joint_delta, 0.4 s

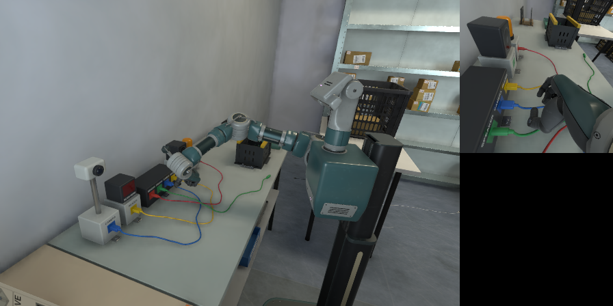R joints 101 12 -113 74 -98 111 8, 614 -112 63, 41 -24 -88, -52 -85 -1, 15, tips 17 26 107, 17 68 108, 6 43 74, -10 40 66, -21 39 59. Torso joints 656. Base. Camera 326 812 630, 9 -92 -39, -99 -12 5

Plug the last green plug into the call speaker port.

R584550395618694480695501t500500500i500500500m500500500l500500500 B500500500
